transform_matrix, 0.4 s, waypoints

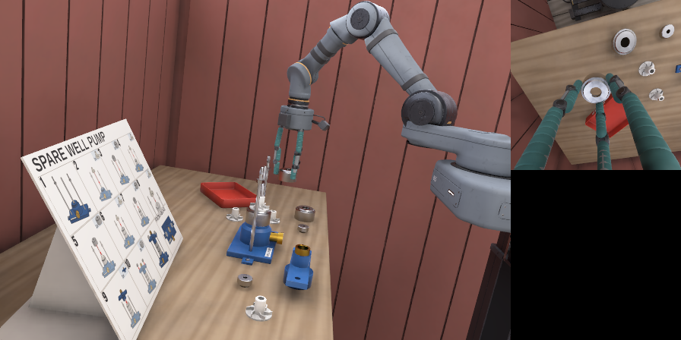R 511 -297 113, -1 0 -100, -49 87 1, 56. Base. Camera 461 1018 410, 11 -97 -23, -98 -14 13
matrix: -0.869 -0.495 -0.005 0.511 -0.495 0.869 0.004 -0.297 0.002 0.006 -1.000 0.113; gripper: 0.056
base: 0.000 0.000 0.000

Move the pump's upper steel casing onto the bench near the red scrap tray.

matrix: -0.870 -0.494 0.000 0.510 -0.494 0.870 -0.001 -0.297 0.000 -0.001 -1.000 0.050; gripper: 0.052
